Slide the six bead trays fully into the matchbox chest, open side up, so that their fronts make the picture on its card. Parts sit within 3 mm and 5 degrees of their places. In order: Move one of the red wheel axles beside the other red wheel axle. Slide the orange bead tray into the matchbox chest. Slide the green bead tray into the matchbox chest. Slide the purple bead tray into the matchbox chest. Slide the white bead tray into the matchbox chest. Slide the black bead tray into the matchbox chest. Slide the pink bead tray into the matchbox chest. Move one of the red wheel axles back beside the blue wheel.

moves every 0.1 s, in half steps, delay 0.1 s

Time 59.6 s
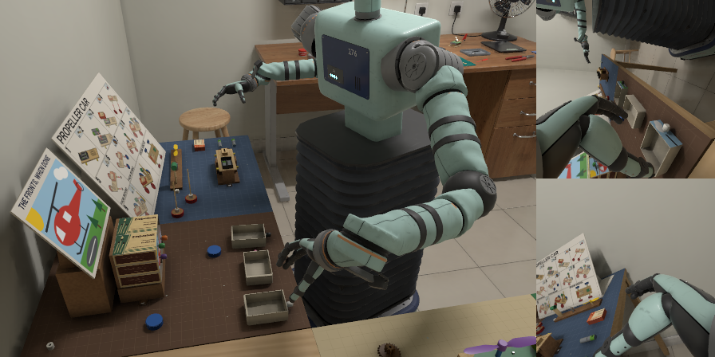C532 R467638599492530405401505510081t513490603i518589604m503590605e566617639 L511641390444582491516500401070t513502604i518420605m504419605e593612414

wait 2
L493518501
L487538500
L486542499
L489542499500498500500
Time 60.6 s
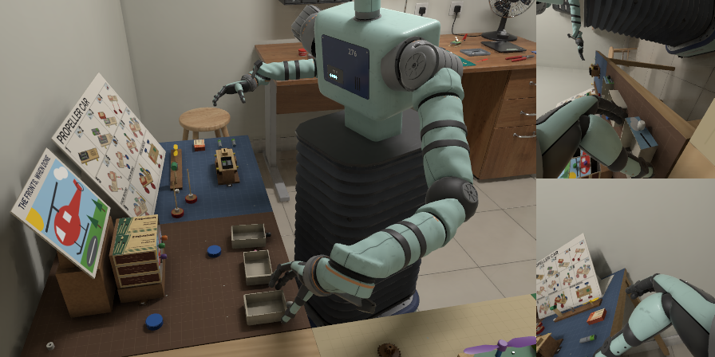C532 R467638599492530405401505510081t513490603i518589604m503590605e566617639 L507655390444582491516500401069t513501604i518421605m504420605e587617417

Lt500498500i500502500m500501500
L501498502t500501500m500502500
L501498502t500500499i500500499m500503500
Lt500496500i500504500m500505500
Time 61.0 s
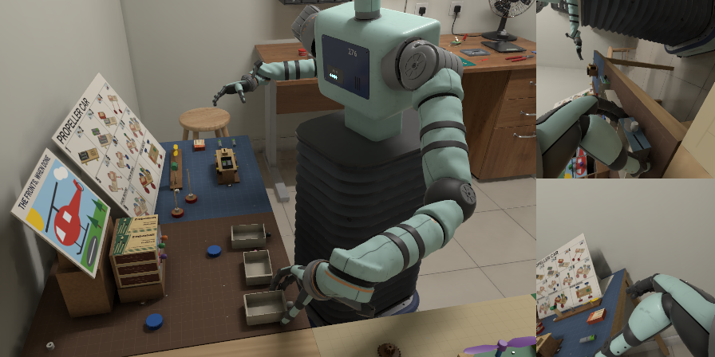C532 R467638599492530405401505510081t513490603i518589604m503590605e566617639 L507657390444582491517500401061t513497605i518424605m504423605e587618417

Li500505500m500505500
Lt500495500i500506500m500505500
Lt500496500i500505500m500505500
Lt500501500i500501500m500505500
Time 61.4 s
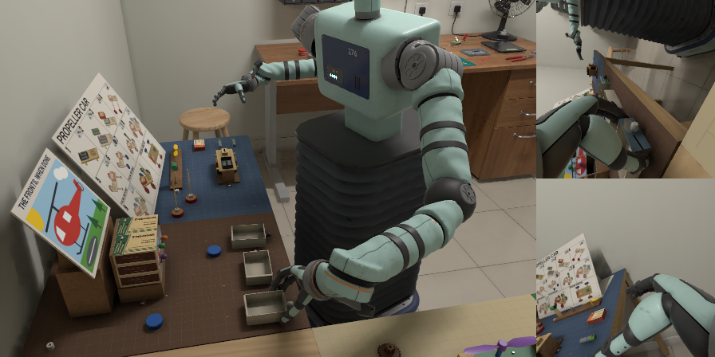C532 R467638599492530405401505510081t513490603i518589604m503590605e566617639 L507657390444582491517500401051t513493605i518429605m504429605e587618417

Lt499500500i500501500m499500500
Lt500492500i500504500m500501500
Lt501485499i500509500m500502500
Lt501482498i500511499m500505499
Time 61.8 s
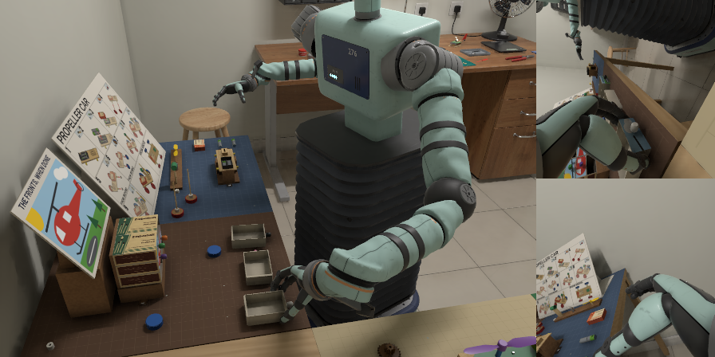C532 R467638599492530405401505510081t513490603i518589604m503590605e566617639 L507657390444582491517500401051t513493605i518430605m503430605e587618417

L501494502
L498478504t501483498i499513499m500507499
L490462510
L475450523
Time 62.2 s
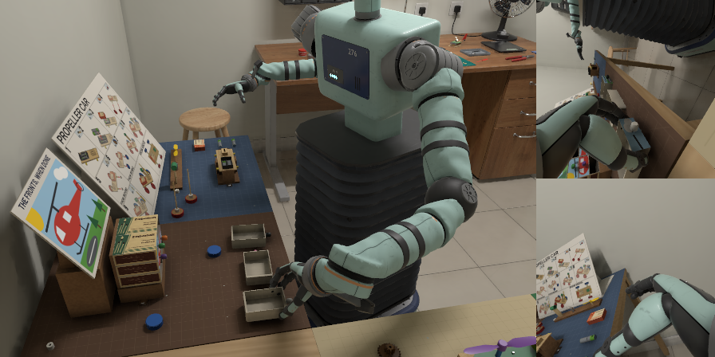C532 R467638599492530405401505510081t513490603i518589604m503590605e566617639 L506654390444582491517500401047t513491605i518431606m503431605e587617417

L461444537
L448446553500500500500
L439454565
L437460572
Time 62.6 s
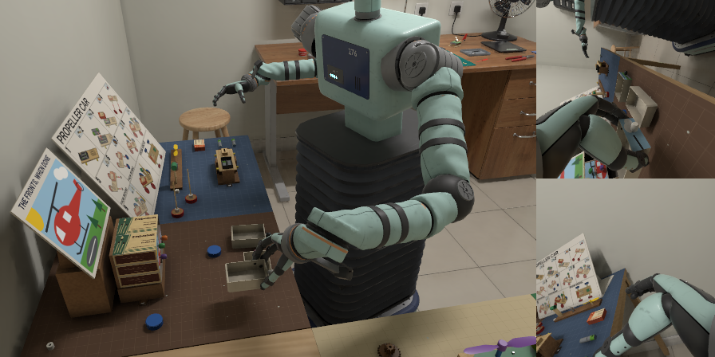C532 R467638599492530405401505510081t513490603i518589604m503590605e566617639 L498644398444583490517500401047t513491605i517432606m503431605e585615416

L437466575501498502500
L435470572
L434474567
L432480556500500500500
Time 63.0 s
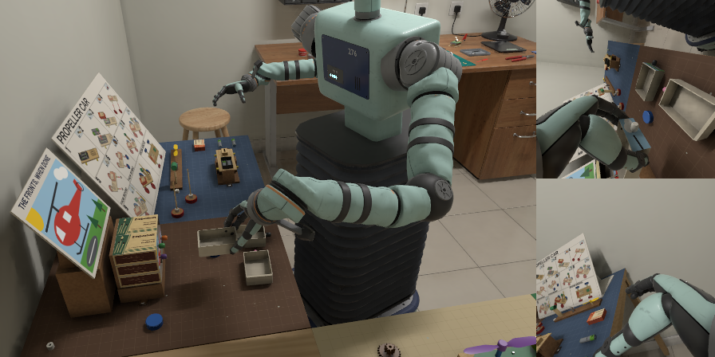C532 R467638599492530405401505510081t513490603i518589604m503590605e566617639 L482637416445583490518500402047t513491605i517432606m503431605e576616417

L432484540
L440490521
L453494505
L474496500
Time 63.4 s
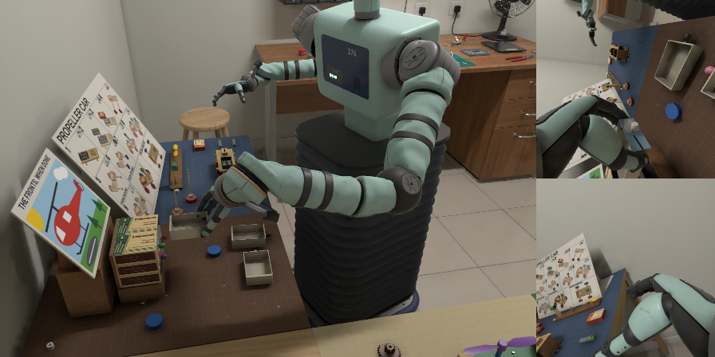C532 R467638599492530405401505510081t513490603i518589604m503590605e566617639 L467634423445583490518500402047t513491605i517432606m503431605e563614420

hold
hold
hold
hold
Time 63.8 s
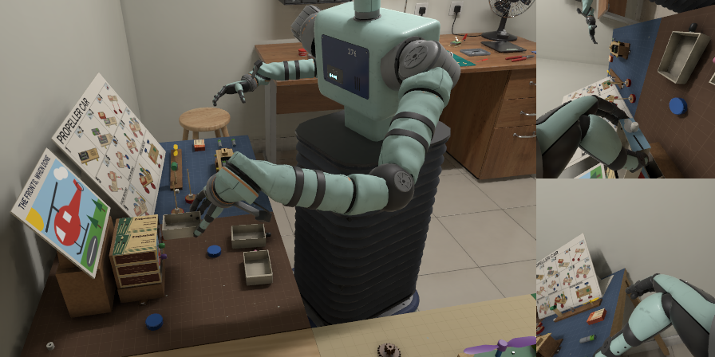C532 R467638599492530405401505510081t513490603i518589604m503590605e567617639 L465634423445583490518500402047t513491605i517432606m503431605e559613421

hold
L496496498
L489494496502500499500
L485496494
L483496495
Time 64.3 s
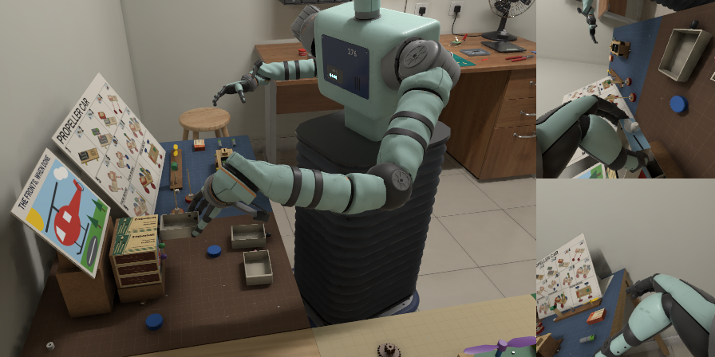C532 R467638599492530405401505510081t513490603i518589604m503590605e567617639 L464634423445583491518500402047t513491605i517432606m503431605e557612422

L492496499
L498496501
hold
hold
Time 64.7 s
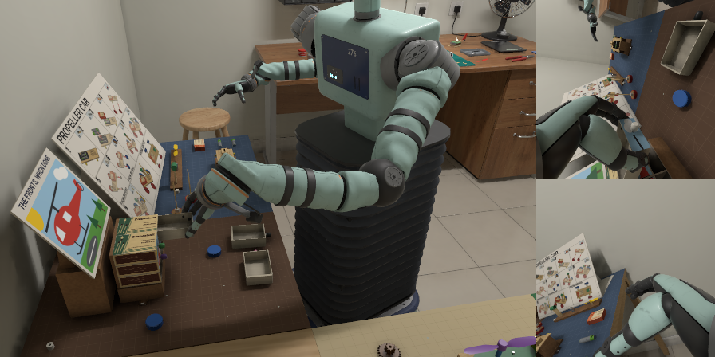C532 R467638599492530405401505510081t513490603i518589604m503590605e567617639 L461634422445583491518501402047t513491605i517432606m503431605e555611423

L489496496
L475498495
L469498494
L468496495
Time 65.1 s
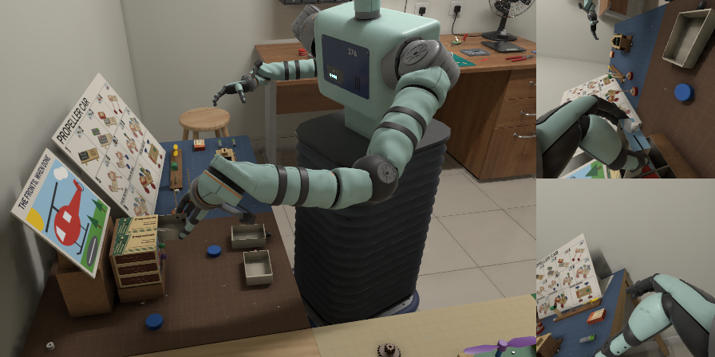C532 R467638599492530405401505510081t513490603i518589604m503590605e567617639 L458634422445583491518501402047t513491605i517432606m503431605e551609424

L475496495
L482496497t500487499i500509499m500504500
L492496496t500496500i500503500m500501500
L499496498t500501500i500499500m500499500
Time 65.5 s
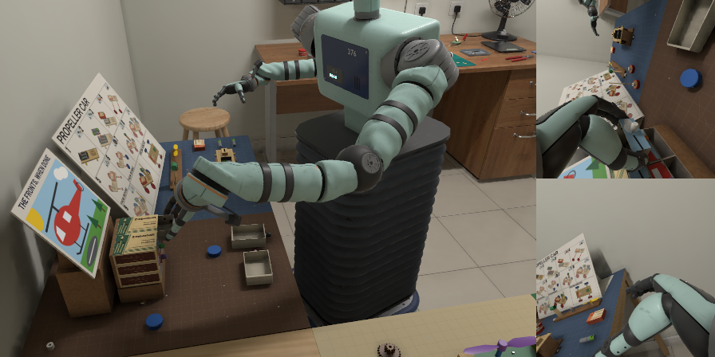C532 R467638599492530405401505510081t513490603i518589604m503590605e567617639 L452634420445583491518501402048t513491605i518431606m503431606e545605426

Lt500501500i500499500m500499500
Lt500501500i500498500m500498500
Lt500502500i500498500m500498500
Lt500505500i500495500m500495500
Lt500504500
hold
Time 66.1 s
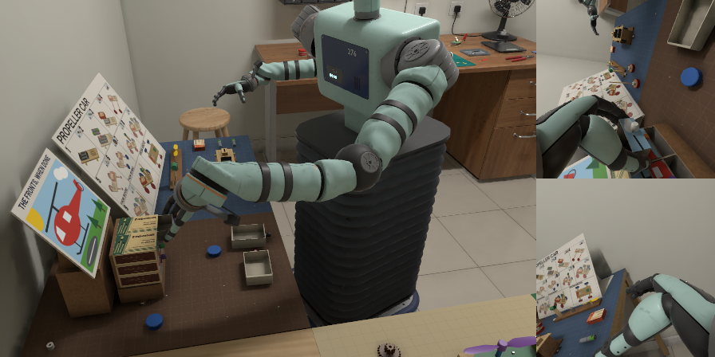C532 R467638599492530405401505510081t513490603i518589604m503590605e567617639 L452634420445583491518500402055t513495605i518427606m503427606e544605427

hold
L506498501
L524498504
L545496507
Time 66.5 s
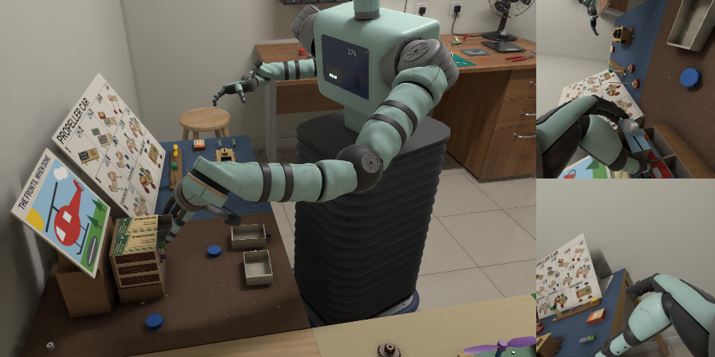C532 R467638599492530405401505510081t513490603i518589604m503590605e567617639 L452634420445583490518500402061t513497605i518424606m503424606e544605426

L552496504
L551500492
L536502471
L520504455
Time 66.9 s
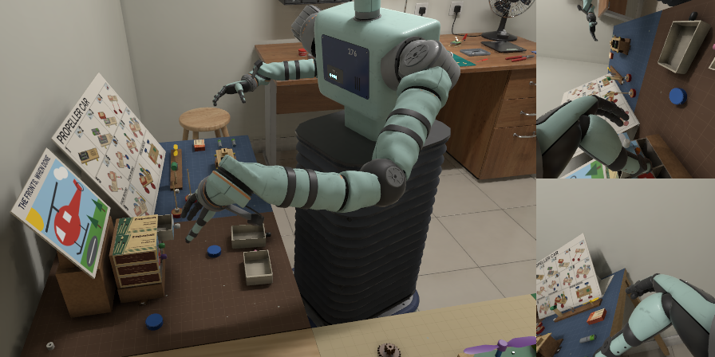C532 R467638599492530405401505510081t513490603i518589604m503590605e567617639 L463634419445583490518500402061t513497605i518424606m503424606e555610422

L505502465
L493498482
L482496491
L475496495500500500500
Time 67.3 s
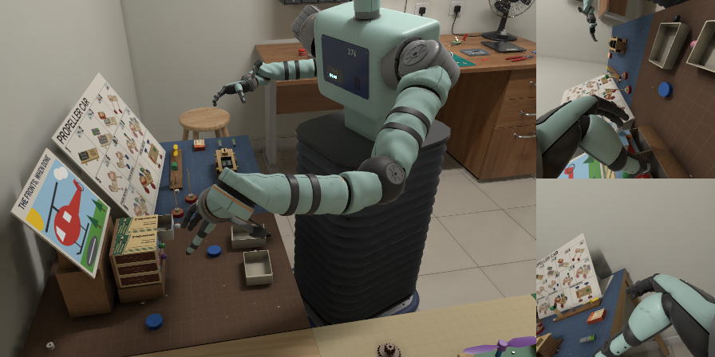C532 R467638599492530405401505510081t513490603i518589604m503590605e566617639 L462635413445583491518501402061t513497605i518424606m503424606e554608421

L472496497
L475496495
L483496495
L492496499
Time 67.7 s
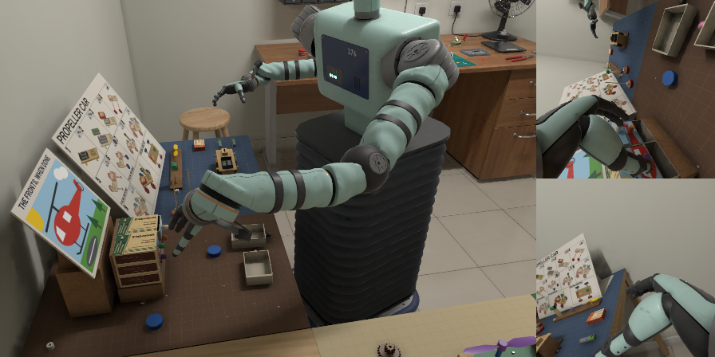C532 R467638599492530405401505510081t513490603i518589604m503590605e567617639 L456635412445583491517501402061t513497605i518424606m503424606e547604424

L496496501
L500496500
L513496503
L526498507t500504500i500496500m500496500
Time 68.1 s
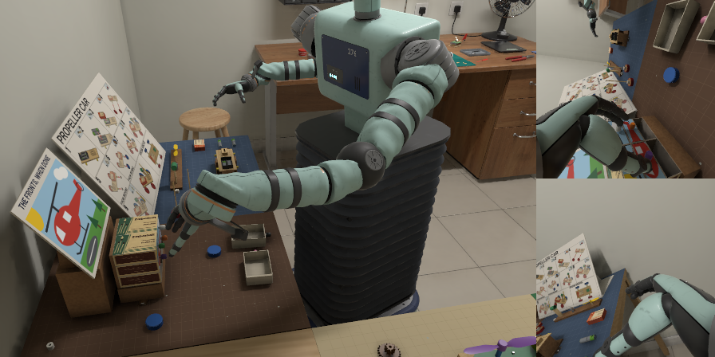C532 R467638599492530405401505510081t513490603i518589604m503590605e567617639 L456635412445583491518501402061t513497605i518424606m503424606e545602425

L538496515t500505500i500495500m500495500
L548494528500502500500
L561494543
L568494555502504499500
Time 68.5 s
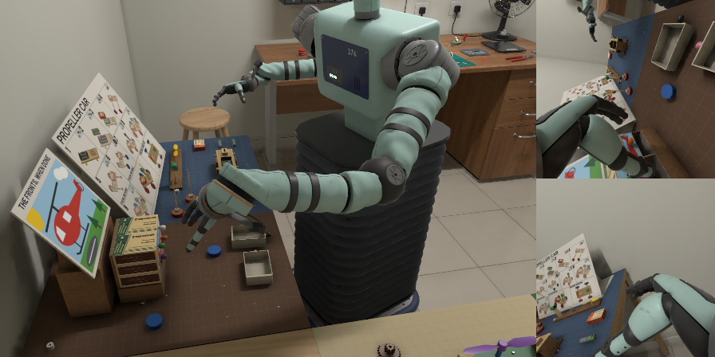C532 R467638599492530405401505510081t513490603i518589604m503590605e567617639 L464635416445583490517500402070t513502605i518420606m503419606e555609422

L573494561502506499500
L573496561
L576498562502504499500
L578500558502506499500e568522501
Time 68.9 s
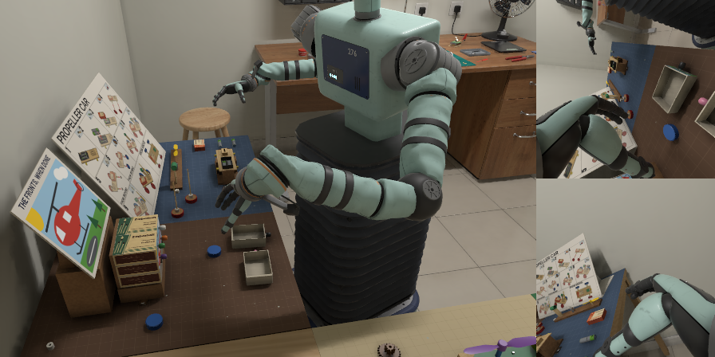C532 R467638599492530405401505510081t513490603i518589604m503590605e566617639 L481634429445583491515499401071t513502605i518419606m503419606e572616419

L577506553503506497500e566522505
L574516546503506497500e566518508
L558530533e554520513
L538538521502504499500e538522518
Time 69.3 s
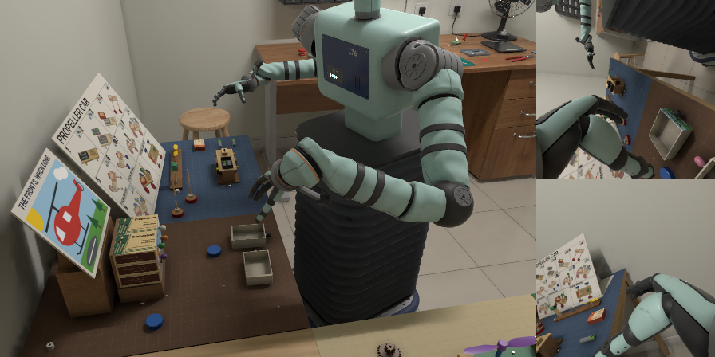C532 R467638599492530405401505510081t513490603i518589604m503590605e566617639 L497637440446584493512500401071t513502605i518419606m503419606e588621419

L522526511
hold
hold
hold
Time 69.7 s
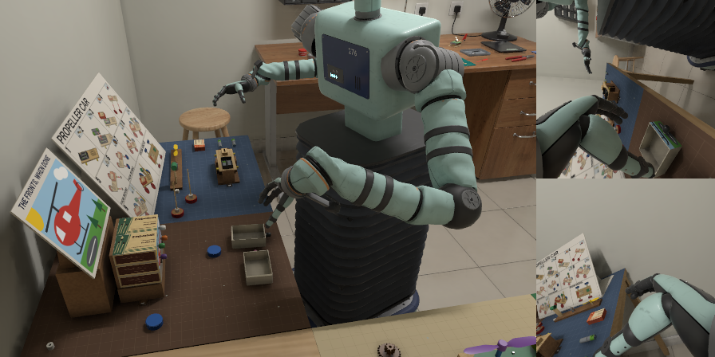C532 R467638599492530405401505510081t513490603i518589604m503590605e566617639 L500642442446584494511500401071t513502605i518420606m503419606e593624422

L494518499
L486538499499502498500
L485544497
L489542499
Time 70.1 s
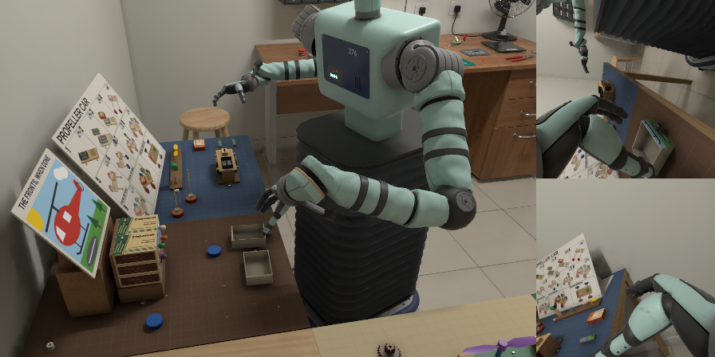C532 R467638599492530405401505510081t513490603i518589604m503590605e566617639 L498647442447584495510500400071t513502605i518419606m503419606e592626423

L494536499
L497530500498500501500t500498500i500501500m500502500
L500520500t500496500i500503500m500504500
L503510500
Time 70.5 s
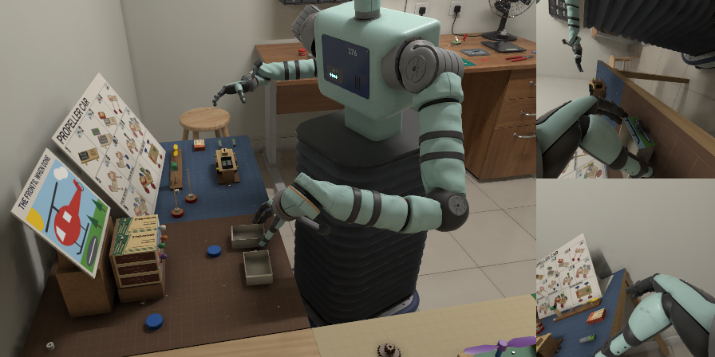C532 R467638599492530405401505510081t513490603i518589604m503590605e566617639 L497656442446584495509500400069t513501605i518420606m503420606e590629427

L503504500t499500500i500499500m500500499
Lt500495500i500502500m500502500
Lt500499500i500500499m500501500
Lt500498500i500501500
Lt500493500i500504500m500504500
Lt501486500i500509501m500506500
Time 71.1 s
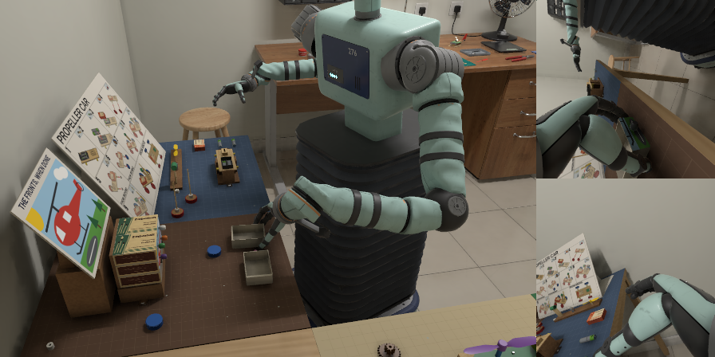C532 R467638599492530405401505510081t513490603i518589604m503590605e566617639 L497657442446584494510500400062t513497605i517422605m503423605e591630428

Lt501484499i500511500m500507499
Lt501486498i500511499m500507499
Lt500487498i500511499m500509499
L500494500t500486498i500511499m500509499
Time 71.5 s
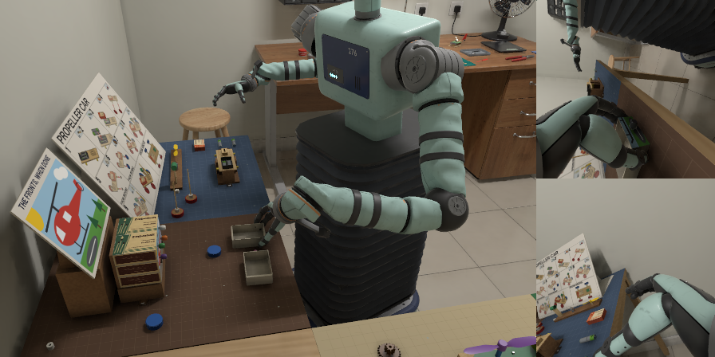C532 R467638599492530405401505510081t513490603i518589604m503590605e566617639 L497657442446584494510500400048t513489605i517428606m503428605e591630428

L500474500t500485497i500511499
L497452497500498500500t500484497e493486485
L490436488e482476478
L478430474500496500500
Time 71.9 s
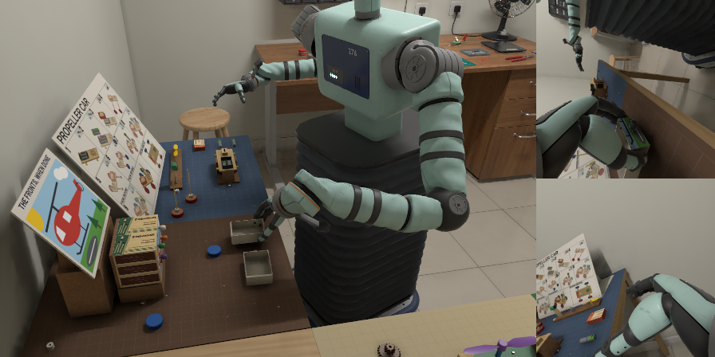C532 R467638599492530405401505510081t513490603i518589604m503590605e566617639 L496653441446584494510499400047t513489605i517430605m503430605e590628426

L461450446500494500500
L447480422500492500500
L441504412500492500500
L442518413
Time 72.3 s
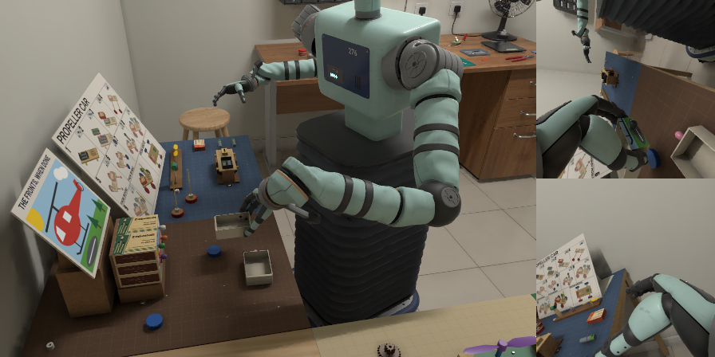C532 R467638599492530405401505510081t513490603i518589604m503590605e566617639 L488642430447584492514500401047t513489604i517430605m503430605e581621420

L444520425498496501500
L444518437
L448512455498496501500
L454504473
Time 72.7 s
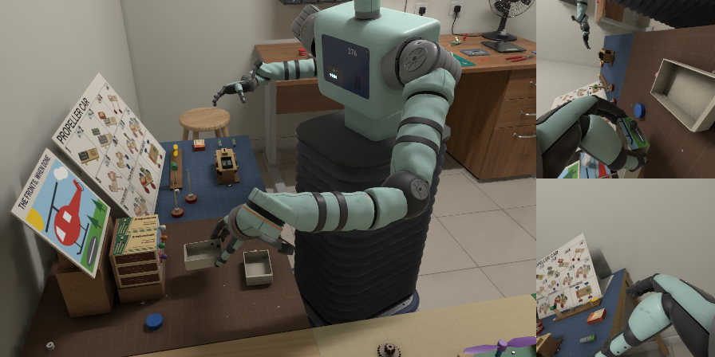C532 R467638599492530405401505510081t513490603i518589604m503590605e566617639 L474647413447585492517501401047t513489604i517430605m503430605e565616421

L473500489
hold
hold
hold
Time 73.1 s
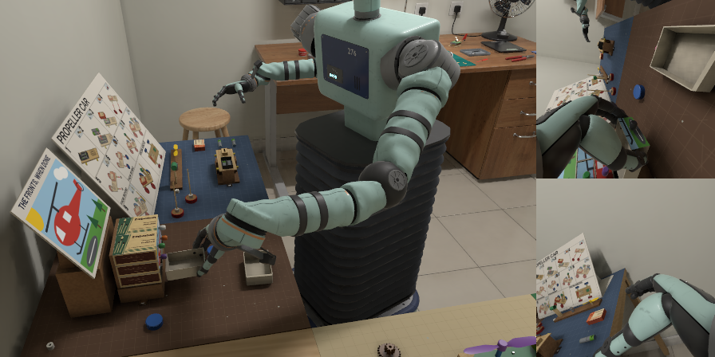C532 R467638599492530405401505510081t513490603i518589604m503590605e567617639 L468648409447584491518501402047t513489604i517430605m503430605e556612423

L497500497495502504500
L492500496495504507500
L493498498
L494498499500500503500
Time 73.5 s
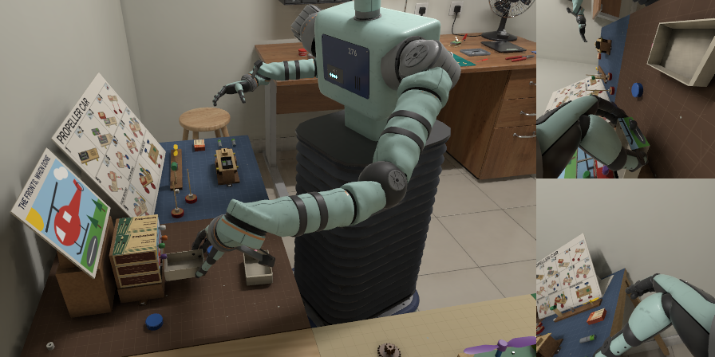C532 R467638599492530405401505510081t513490603i518589604m503590605e567617639 L467648409445583490516499401047t513489604i517430605m503430605e556612423

L489498499
L485498497
L489496499
hold
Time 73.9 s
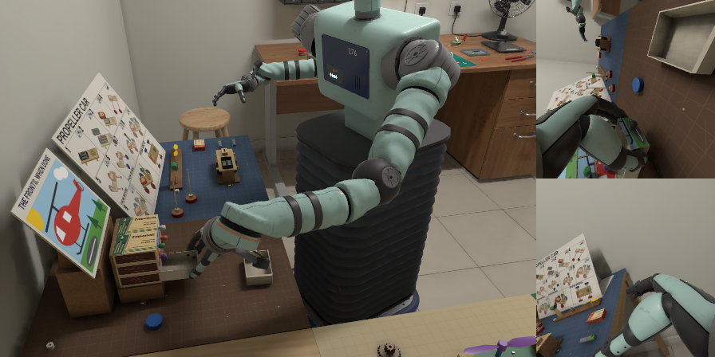C532 R467638599492530405401505510081t513490603i518589604m503590605e567617639 L464648408444582490516499401047t513489604i517430605m503430605e552611424

hold
hold
hold
L490498498
L475498495
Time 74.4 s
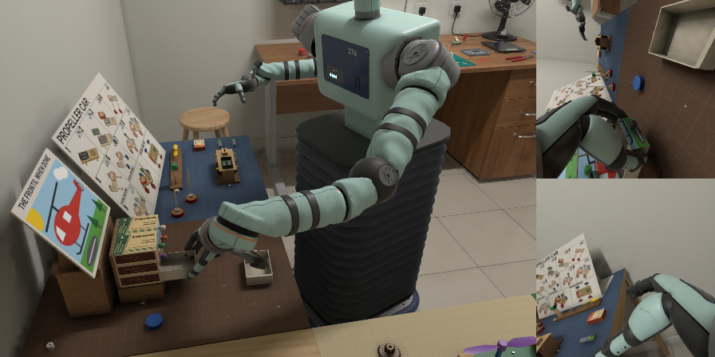C532 R467638599492530405401505510081t513490603i518589604m503590605e567617639 L463648408444582490516499401047t513489604i517430605m503430605e552610424

L467496494
L467496494
L473496496
L483496498t501488499i500507500m500506500
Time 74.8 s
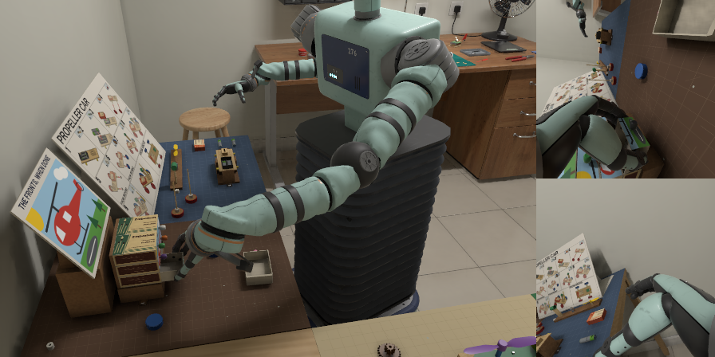C532 R467638599492530405401505510081t513490603i518589604m503590605e567617639 L456648407444582490516499401047t513489604i517430605m503430605e541602428

L492496499t500496500i500502500m500502500
Lt500501500i500499500m500499500
Lt500501500i500499500m500499500
Lt500501500i500498500m500498500
